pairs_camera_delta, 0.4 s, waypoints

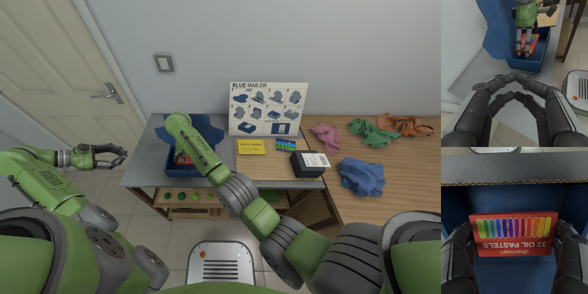R -146 48 734, 1 52 85, -100 -1 1, 126, tips 18 -77 145, 18 75 146, -18 75 146, -18 -77 145. L -405 35 606, 67 -2 74, 34 89 -29, 0, tips 18 8 146, 18 -5 146, -18 -6 146, -18 7 146. Base. Camera 1535, 0 -61 -79

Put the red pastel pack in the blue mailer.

R: position x=+1 y=+25 z=+32 rotation rx=-6.0 ry=-0.1 rz=+0.2 grip=-6 thumb thumb_x=+0 thumb_y=+14 thumb_z=+4 index index_x=+0 index_y=-26 index_z=+6 middle middle_x=+0 middle_y=-22 middle_z=+6 ring ring_x=+0 ring_y=+24 ring_z=+7 | L: position x=+0 y=+0 z=+0 thumb thumb_x=+0 thumb_y=-3 thumb_z=+0 index index_x=+0 index_y=+4 index_z=-2 middle middle_x=+0 middle_y=+3 middle_z=-2 ring ring_x=+0 ring_y=-3 ring_z=-1 | base forward=+0 left=+0 turn_left=+0.0
